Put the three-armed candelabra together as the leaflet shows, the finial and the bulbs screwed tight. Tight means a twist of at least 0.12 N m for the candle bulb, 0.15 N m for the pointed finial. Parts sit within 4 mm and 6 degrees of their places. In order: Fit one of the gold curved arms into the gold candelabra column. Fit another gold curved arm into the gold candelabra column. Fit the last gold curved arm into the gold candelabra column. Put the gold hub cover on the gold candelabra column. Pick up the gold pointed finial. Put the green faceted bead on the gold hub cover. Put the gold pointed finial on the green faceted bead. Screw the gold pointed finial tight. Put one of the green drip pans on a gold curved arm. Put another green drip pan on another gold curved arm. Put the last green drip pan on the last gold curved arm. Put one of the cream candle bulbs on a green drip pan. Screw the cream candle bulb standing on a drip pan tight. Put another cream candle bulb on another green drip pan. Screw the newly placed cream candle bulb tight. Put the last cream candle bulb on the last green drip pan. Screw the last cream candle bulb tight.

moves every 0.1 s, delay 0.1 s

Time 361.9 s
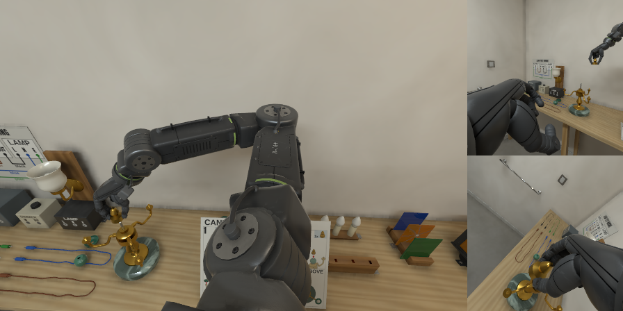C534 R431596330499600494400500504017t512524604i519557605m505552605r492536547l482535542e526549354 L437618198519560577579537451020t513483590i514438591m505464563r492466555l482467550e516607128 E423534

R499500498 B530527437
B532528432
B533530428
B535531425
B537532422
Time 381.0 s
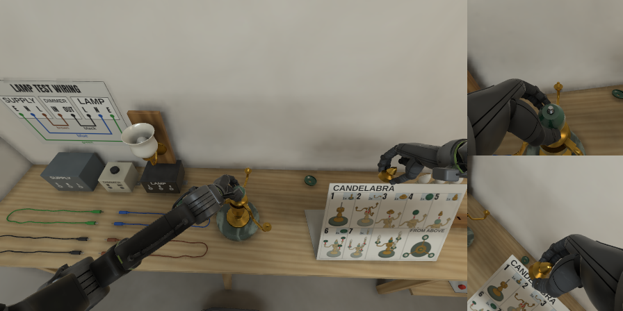C549 R592591319494600499487500599018t513523604i519556605m506552605r492536547l482535542e632544229 L505637335554583512523499403037t512486605i520436605m505437605r491464547l482465542e424616265 E503549

Rt502521493i499487496
L499498499
hold
hold
hold
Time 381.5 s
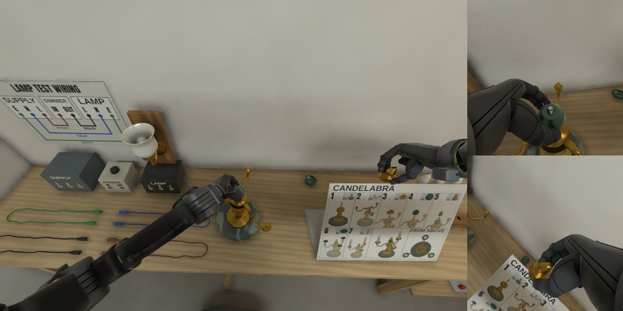C549 R592591319494600499487500599017t512524604i520556605m506552605r492536547l482535542e632544229 L505637335554583512523499403037t513486604i520436605m505437605r491464547l482465542e424616265 E503549

Lt501488498i500506499m500505499
Lt500496500i500502500m500502500
Lt500501500i500499500m500499500
Lt500501500i500499500m500499500
Lt500501500i500498500m500498500
L499500499t500502500i500498500m500497500
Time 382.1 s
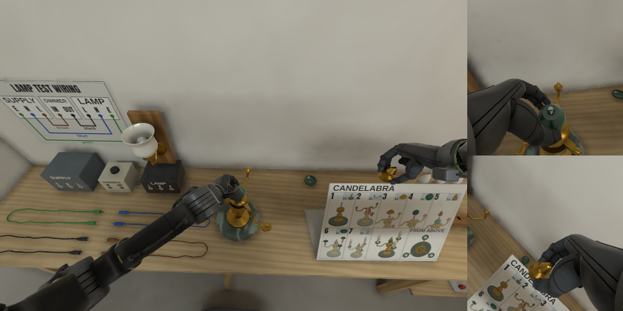C549 R592591319494600499487500599017t512524604i520556605m506552605r492536547l482535542e632544229 L505637335554583512523499403040t512487605i520435605m505436606r491464547l482465542e424616265 E503549

Lt500505500i500495500m500494500r500501501l500500501
Lt500508500i500492500m500491500r500501504l501502502
Lr500501503l500501503
Lr500501506l501502504
L498498499l500501505
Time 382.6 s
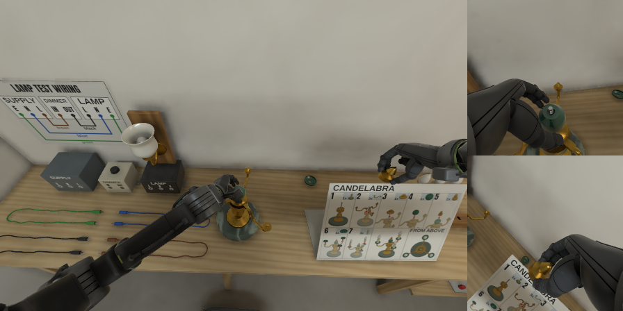C549 R592591319494600499487500599017t512524604i520556605m506552605r492536547l482535542e632544229 L505637335554583512523499403055t512494605i520427605m505427606r492465550l482467544e424616265 E503549

L495494498
L492488498r500500502
L487482497
L484477496l500500501
L481473495
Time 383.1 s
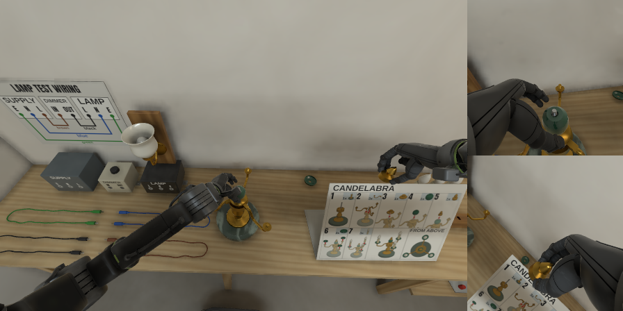C549 R592591319494600499487500599017t512524604i520556605m506552605r492536547l482535542e632544229 L503634334554583512523499403058t512496605i520426605m505426606r492466555l482468549e422615265 E503549

L480471495e482489505
L482474495
L486480496
L491487497
hold
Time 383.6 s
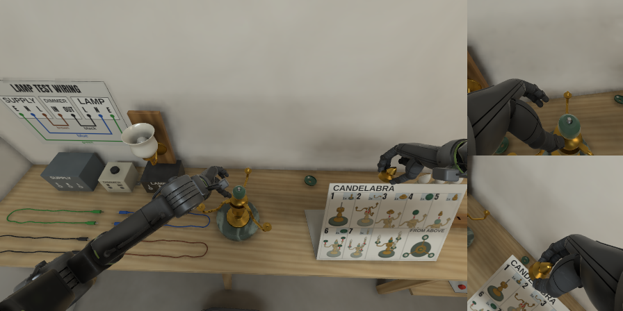C549 R592591319494600499487500599017t512524604i520556605m506552605r492536547l482535542e632544229 L497624333554583512523499403058t512496605i520426605m505426606r492466555l482468550e416611266 E503549

hold
hold
Rt504520493i498486495
hold
R495500500500498500500 L495498500499500500500t500506500i500494500m500494500
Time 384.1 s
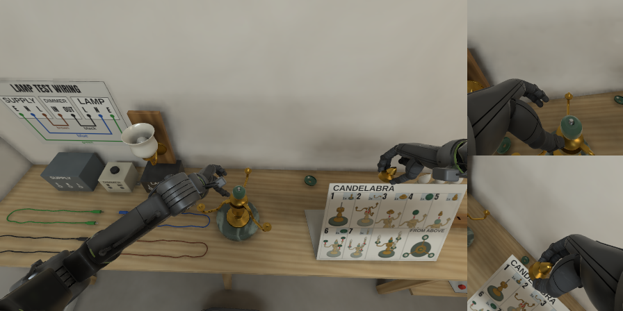C549 R592591319494600499487500599017t512524604i520556605m506552605r492536547l482535542e632544229 L495622333554583512523499403058t512496605i520426605m505426606r492466555l482468550e415611266 E503549

R489502501500495500500 L489494502499500501500
R479506503500491499500 L480489505499500503500
R468509505500486499500 L469485509499500505500
R457513508500481499500 L457485513499500506500e470476506
R447517510501476499500 L444488517499500508500e457462506
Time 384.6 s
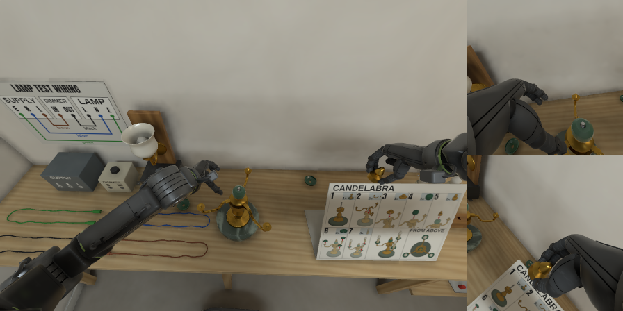C549 R585593320494600499476500597017t513524604i520556605m506552605r492536547l482535542e632546233 L489619335551585511523498403070t512502605i520420605m505420606r492466555l482468550e412608268 E503549

R438520512501472499500 L435497520499500509500e452457500
R432522512501469499500 L430508521498500509500
R429523513501467499500 L431522520498500509500
R428523513501466499500 L436535518498500508500e476483481
R428523513501466499500 L444547515499500508500
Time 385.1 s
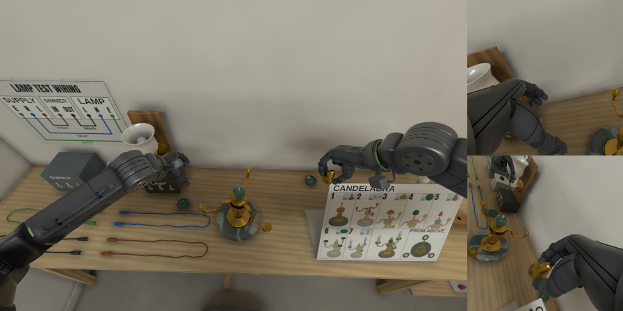C549 R561602325497600497440500580017t513524604i520556605m506552605r492536547l482535542e630559252 L463621342541591509523499403070t512502605i520420605m505420606r492466555l482468550e395594266 E503549

R428523513501466499500 L454555512499500507500
R429523513502467500500e458528558 L464560509
R430523513502467500500 L473563507500500504500
R432522513502468500500 L480564504500500503500
R435522512502469500500 L485564502500500503500
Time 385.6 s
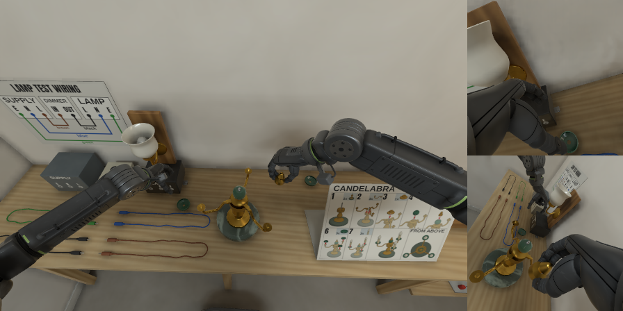C549 R532612331499600498410500544017t513524604i520556605m506552605r492536547l482535542e615572276 L446644347534594507523499403070t512502605i520420605m505420606r492466555l482468550e393594260 E503549

R441520510502472500500 L489561501500499503500
R449517509502476500500 L492556501
R459513507502481500500 L495547500500500502500
R469510505501485500500m499494498 L497537499500500502500
R479506503501490500500 L499524499
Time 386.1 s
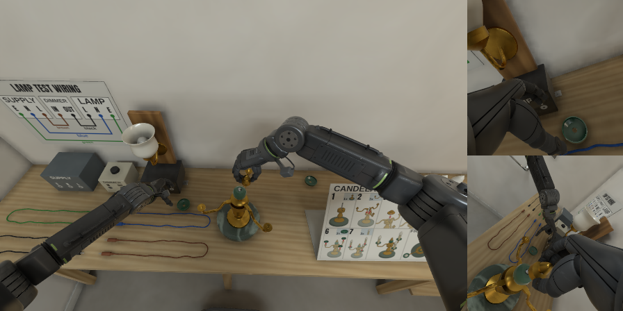C549 R511619335501600499400501509017t513524604i520556605m506552604r492536547l482535542e595579291 L442667348531595506523499403070t512502605i520420605m505420606r492466555l482468550e399601258 E503549

L500513499
hold
hold
hold
hold
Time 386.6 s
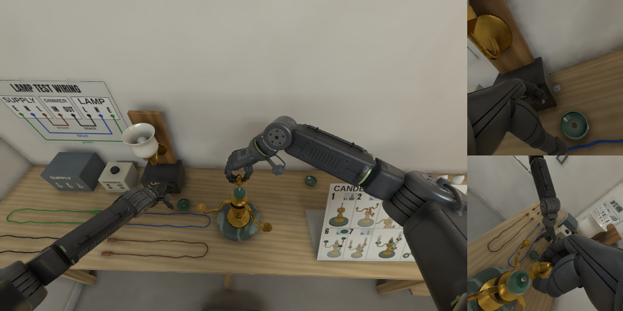C549 R506621336501600500400501503017t513524604i520556605m505551605r492536547l482535542e589580295 L441672348530595506523499403070t512502605i520420605m505420606r492466555l482468550e402604259 E503549

L500499499
L501499499
R503499498
hold
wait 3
R500506499
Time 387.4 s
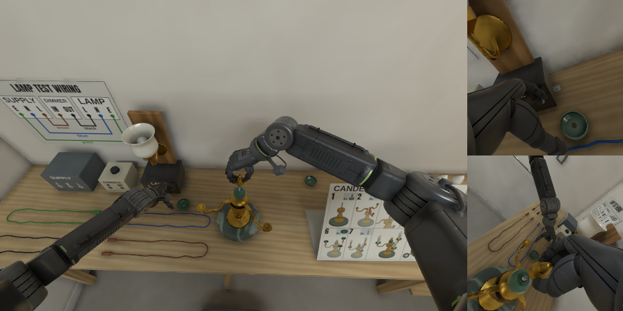C549 R507621336501600500400501503017t513524604i520556605m505551605r492536547l482535542e590580294 L441672348530595507523499403070t512502605i520420605m505420606r492466555l482468550e402604259 E503549

R500512499499500499500
R500517499
R501518499498500499500
R501515499
R501512499
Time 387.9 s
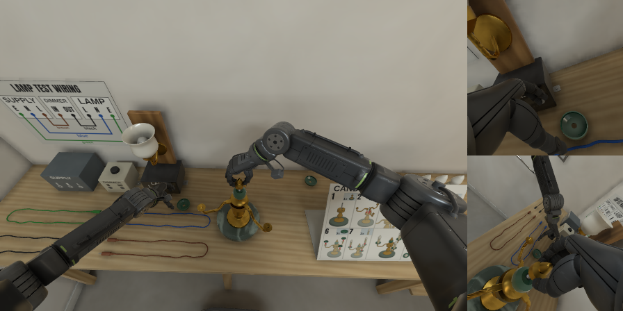C549 R507625336501600499400501503017t513524604i520556605m505551605r492536547l482535542e589582294 L441672348530595507523499403070t512502605i520420605m505420606r492466555l482468550e402604259 E503549

R501509499t502520493
R501508499
R501507499
R501506499
hold
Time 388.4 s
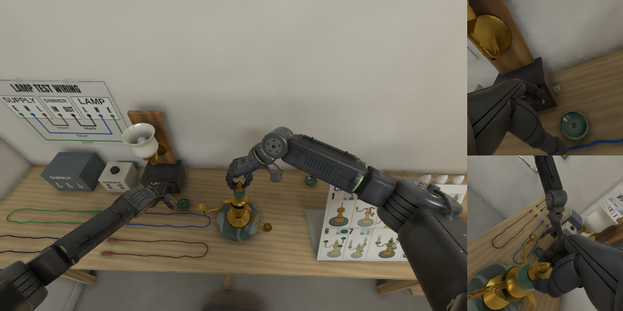C549 R507630336502600498400502503017t512523604i520555605m505551605r492536547l482535542e588584293 L441672348530595507523499403070t512502605i520420605m505420606r492466555l482468550e402604259 E503549

hold
R500502499
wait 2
R501502499500513500500
R501502499500528500500
R501502498500546500500
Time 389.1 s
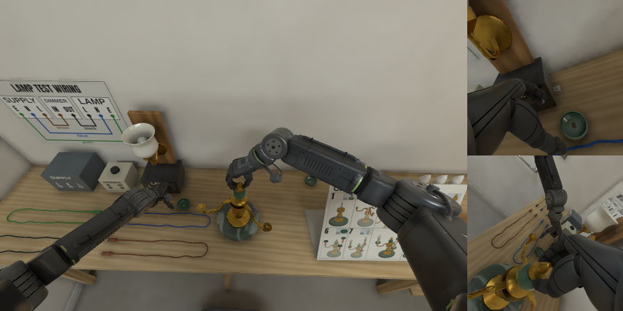C549 R507630336502600498400502505017t512523604i520555604m505551604r492536547l482535542e588584293 L441672349530595507523499403070t512502605i520420605m505420606r492466555l482468550e402604259 E503549

R501502497500558500500
R501502497501566500500
R500502497501568501500t506521493m501496498
R499501497501563501500e483521495
R499501497501556501500e481509505
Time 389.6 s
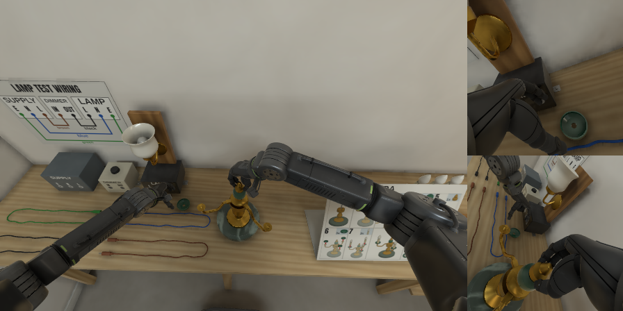C549 R507631336501600496431504572017t509523604i520554604m505551604r492536547l482535542e591590288 L441672349530595507523499403070t512502605i520420605m505420606r492466555l482468550e402604259 E503549

R496501496501549501500e482480524
R494501496501546501500t509521493e478436548
R495502496501546500500e465402560
R498502497500548500500t514520494m499491497e447390556
R499501498500555498500t509521493i499492498m499489496e426395542
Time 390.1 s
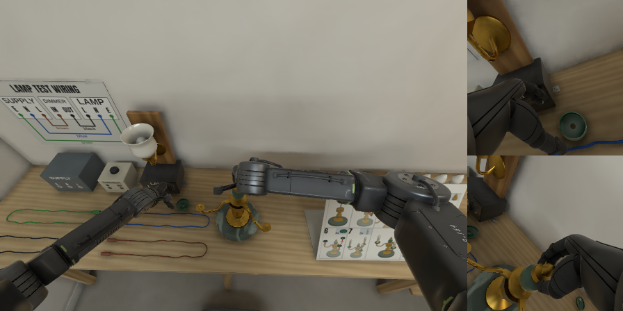C549 R505631335497600497494503600017t505524603i520554604m506555605r492536547l482535542e582577299 L441672349530595506523499403070t512502605i520420605m505420606r492466555l482468550e401604259 E503549

R499500499500562498500e412411525 Le501500502
R499500499500568498500e409432510
R498500500501571498500e414454499 Le500499503
R498500500501572499500e424474493
R497500500501571499500e434485489
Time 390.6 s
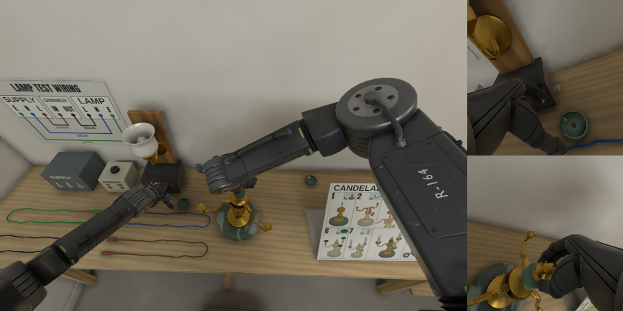C549 R507631335497600499570503571017t506526603i521555605m505555605r492536547l482535542e553543310 L441672349530595507523499403070t512502605i520420605m505420606r492466555l482468550e402604259 E503549

R497500500500566500500e444493488
R496500501500559500500e453500488
R496500501500542500500e470503491
Re481503494
R498500501501510501500t507518494i497488497
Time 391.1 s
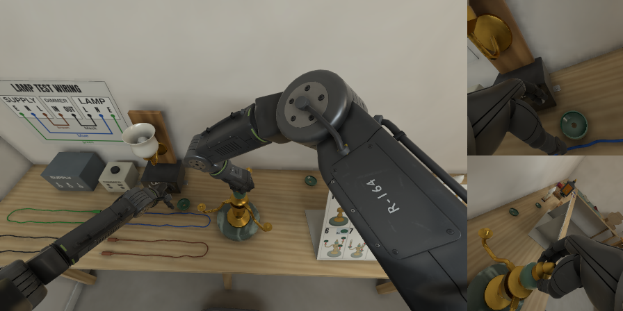C549 R507631335499600502600501492017t507526603i521556605m505556605r492536547l482535542e532539305 L442672349530595507523499403070t512502605i520420605m505420606r492466555l482468550e402604260 E503549

hold
hold
hold
R499501501500494500500t504511497i499492498m500492497e503502501
R499501500500484500500t501502500i500499500m500498500e508501503
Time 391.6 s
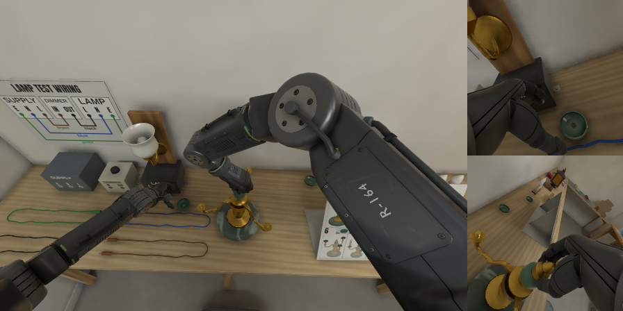C549 R506631335499600502599502484017t508527603i520557605m505556605r492536547l482535542e530539305 L441672349530595507523499403070t512502605i520420605m505420606r492466555l482468550e402604260 E503549

R500501500500466500500t500499500i500501500m500501500e520499506
R501501500500450501500t500499500i500501500m500501500e532499509
R501501500500438501500t500498500i500501500m500501500e545503511
R501500499500432501500t500498500i500502500m500502500e555509511
R501499499501430501500t502492500i500507500m500506499r500500501l500499502e555506508
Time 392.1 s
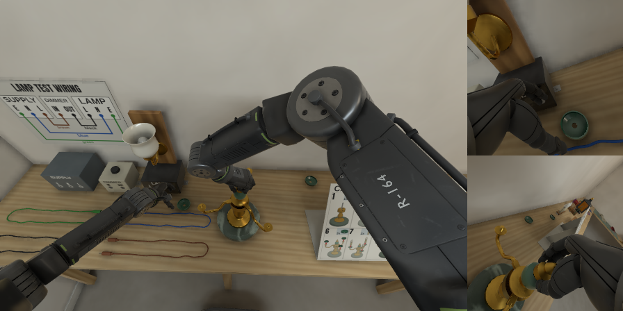C549 R507631335498600501595502530023t507524604i520559606m505559606r492536547l482535542e539539307 L442672349530595506523499403070t512502605i520420605m505420606r492466555l482468550e403604260 E503549

R502499498501430501500t504491500i500505500r500499503l500499504e555503505
R502498498501430501500t505491500i500502499m500503499r500498506e559502501
R502499498500430501500t503496501i500499500l501499505e569513497
R502499499500430501500t501500501e569514493
R503499500501430501500r500500502l501499503e565514489
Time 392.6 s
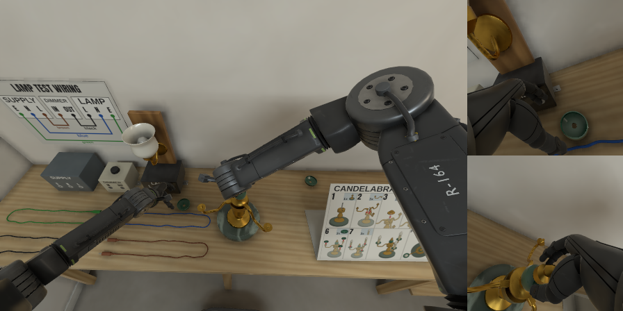C549 R507631335498600499537502593037t512514604i520564605m505564605r492534551l481534546e561541309 L442672348530595507523499403070t512502605i520420605m505420606r492466555l482468550e402604259 E503549

R503499500501430501500t500502500r500500502e555507487
R503500499501431501500l500500501e541502488
R502500499500435501500r500500502e526494491
R501500499500440501500e499478498
R498499502501450502500e482475503
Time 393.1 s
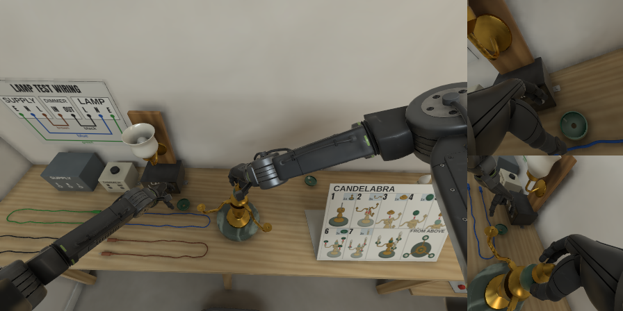C549 R507632335501600497444503583036t512515605i520563606m505564605r492534554l482533550e581543305 L441672348530595507523499403070t512502605i520420605m505420606r492466555l482468550e402604259 E503549

R498497505502463502500e500501500
R500496505502475502500e520530495
R502498502500481502500e526539494
R504499499500483501500
R503499498500483501500
